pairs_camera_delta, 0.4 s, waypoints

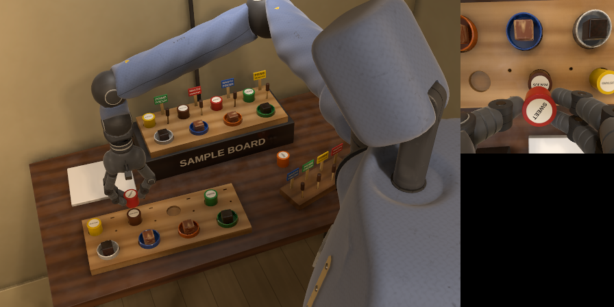R -278 115 1664, 3 75 66, -98 17 -14, 31, tips 0 -27 176, 15 26 178, -15 27 178. Base. Camera 1298, -4 -75 -66

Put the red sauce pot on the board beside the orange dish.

position x=+72 y=-5 z=+15 rotation rx=+0.9 ry=+19.6 rz=+16.8 grip=-15 thumb thumb_x=+0 thumb_y=+4 thumb_z=-1 index index_x=+0 index_y=-2 index_z=-1 middle middle_x=+0 middle_y=-4 middle_z=-1 | base forward=+0 left=+0 turn_left=+0.0
